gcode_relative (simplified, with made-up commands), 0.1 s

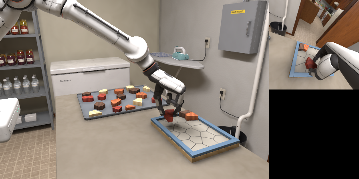R 790 -209 935, 0 1 -100, 92 -40 0, 17, tips 21 40 177, 21 93 178, 9 63 92, -15 60 82, -31 58 75. Base. Camera 382 -844 1283, 35 88 -32, 93 -38 -2

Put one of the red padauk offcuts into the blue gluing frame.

G91 G1 X3.0 Y-14.1 Z-0.1 A-0.1 B-0.3 C-4.5 S1.6
